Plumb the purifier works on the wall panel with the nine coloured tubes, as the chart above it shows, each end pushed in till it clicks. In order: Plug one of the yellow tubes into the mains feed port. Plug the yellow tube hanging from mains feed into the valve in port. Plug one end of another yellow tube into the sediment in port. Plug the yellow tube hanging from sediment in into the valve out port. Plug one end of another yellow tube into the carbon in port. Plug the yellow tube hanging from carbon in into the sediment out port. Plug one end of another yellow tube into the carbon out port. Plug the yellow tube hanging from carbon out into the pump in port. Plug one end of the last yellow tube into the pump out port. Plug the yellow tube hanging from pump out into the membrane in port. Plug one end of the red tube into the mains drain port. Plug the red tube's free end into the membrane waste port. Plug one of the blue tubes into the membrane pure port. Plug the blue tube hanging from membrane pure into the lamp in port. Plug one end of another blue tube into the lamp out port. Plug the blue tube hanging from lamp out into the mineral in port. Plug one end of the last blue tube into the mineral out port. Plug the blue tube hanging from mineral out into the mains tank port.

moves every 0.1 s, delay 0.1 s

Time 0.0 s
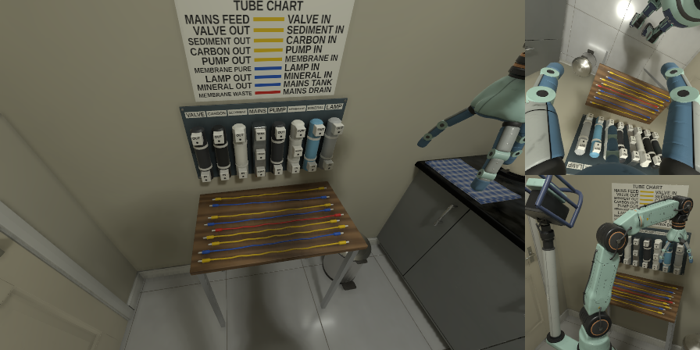C539 R601558330500600500400500496142t500418647i571541647m429541647e560516257 E498539

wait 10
B505502501
B516506504
B531511508
B543515512
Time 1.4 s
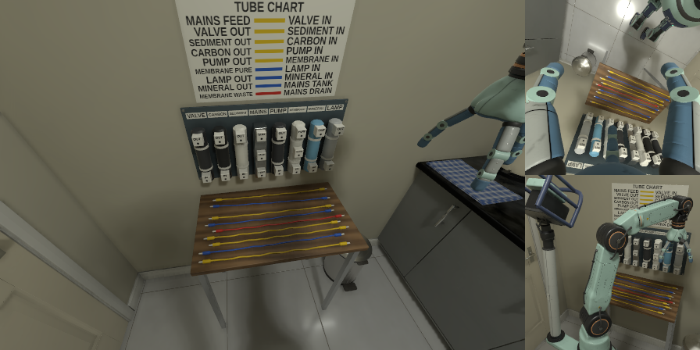C539 R601558331500600500400500496142t500418647i571541647m429541647e559516260 E498539

B550517514
B551518514
B545516512
B533512509
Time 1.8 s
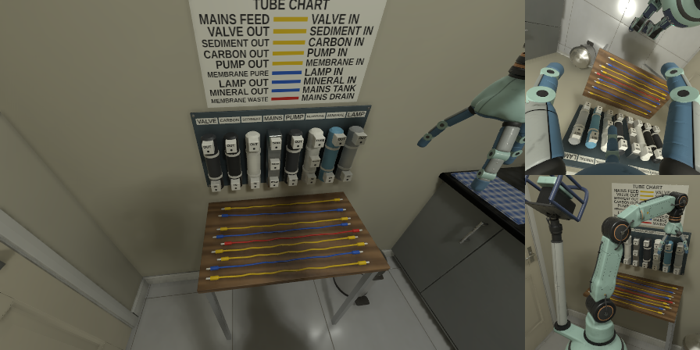C539 R601558330500600500400500496142t500418647i571541647m429541647e559516258 E498539

B517506505
hold
hold
hold
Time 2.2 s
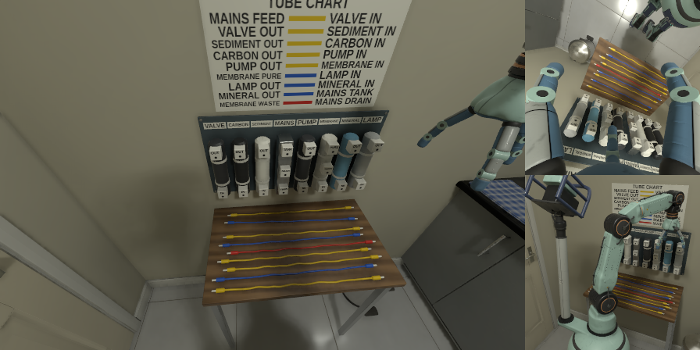C539 R601558330500600500400500496142t500418647i571541647m429541647e560516256 E498539

hold
hold
hold
hold
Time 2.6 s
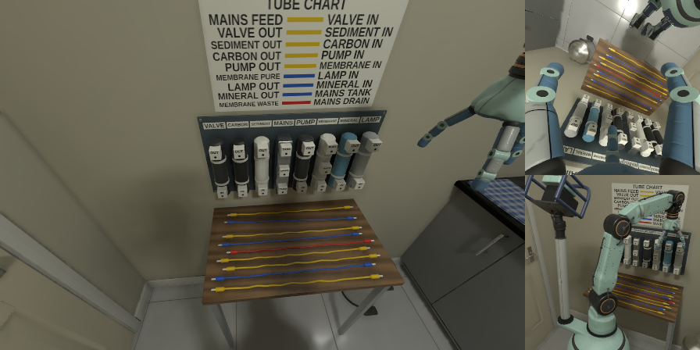C539 R601558330500600500400500496142t500418647i571541647m429541647e560516256 E498539

E499499
E489494
E476488
E472486
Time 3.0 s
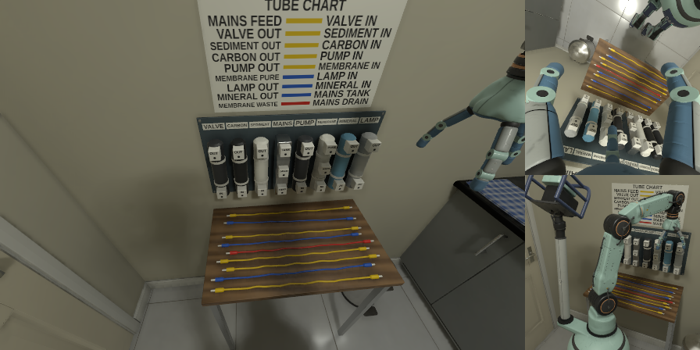C538 R599558333500600500400500494142t500418647i571541647m429541647e560517258 E497538

hold
hold
hold
hold
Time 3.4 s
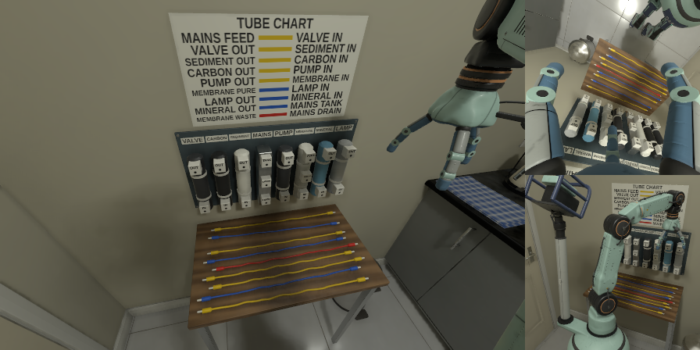C536 R590559340500600500401500485142t500418647i571541647m429541647e557518263 E492536

hold
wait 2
R500506502500504500500t500509500i492495500m508495500
R499513505501508499500t500512500i490494500m510494500
R499522509502514499500t500511500i491495500m509495500
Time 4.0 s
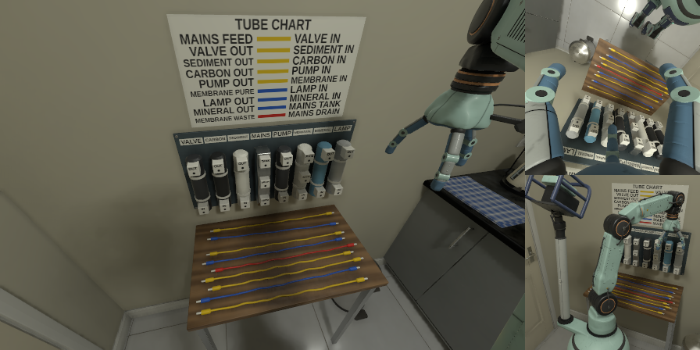C536 R590562342500600500400500491131t500426647i564537647m436537647e557518263 E492536

R499530512502520498500t500508499i491495499m509495499
R498539516502526498500t500506500i491495500m509495500
R497545519503530497500t500505500i491495500m509495500
R497547519503531497500t500506500i490494500m510494500
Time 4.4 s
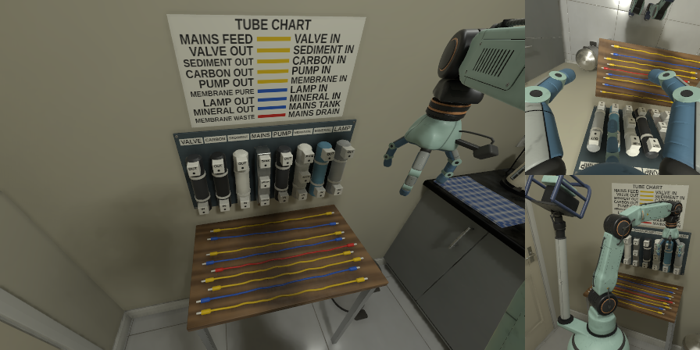C536 R589578348504600502404503528109t500435647i553531647m447531647e556518265 E492536

R497546520504531497500t500507500i490494500m510494500
R497546521504531497500t500508500i490494500m510494500
R496547521503531497500t500508500i490494498m510494498
R496546521503531497500t500508500i490494494m510494494
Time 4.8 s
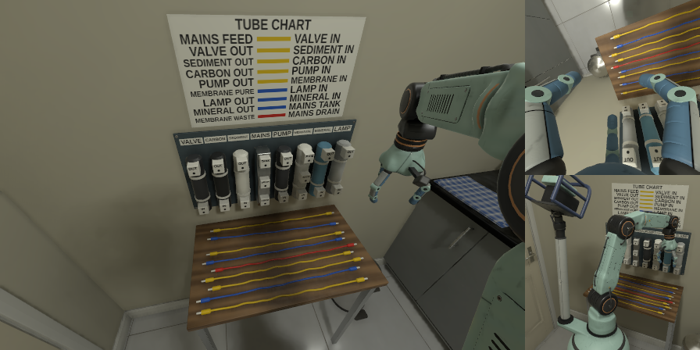C536 R587599357510599503427505568084t500444647i541524646m459524646e557521272 E492536

R497546521504532497500t500508500i490494490m510494490
R497546521504532497500t500508500i489494488m511494488
R497547522504531497500t500512494i490494491m510494491
R497547522504531497500t500512491i490495496m510495496
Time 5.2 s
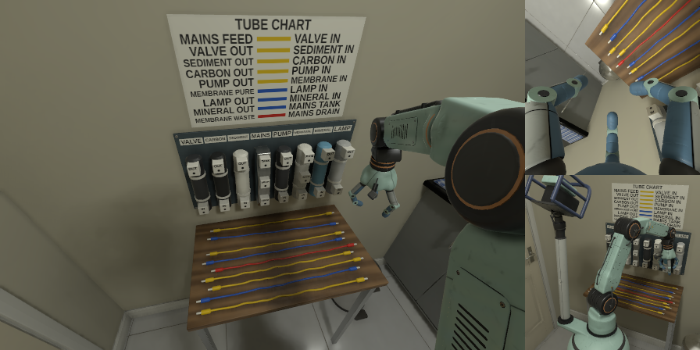C536 R586619366516599502466504594055t500456646i527516634m473515634e558528285 E492536

R498546522504532497500t500512488i491495499m509495499
R498545521503531498500t500512491i495497500m505497500
R498546521503531498500t500509495i496498500m504498500
R498547521504531497500t500507498
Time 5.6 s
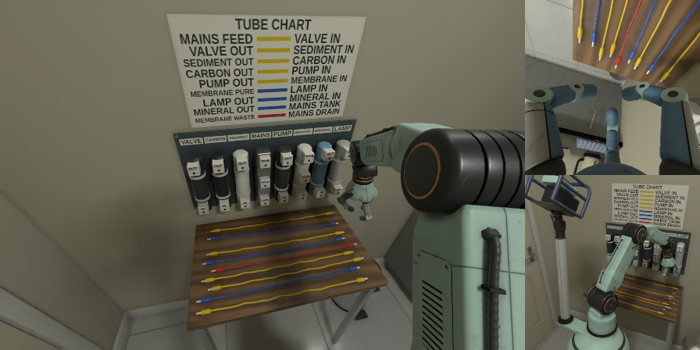C536 R585639375520598497513501599033t500471633i519511633m481511633e560539300 E492536

R499547521504531497500t500505500
R499547521504531497500t500504500
R498546521504531497500t500504499i499499499m501499499
R498541519503528497500t500503500i500500499m500500499
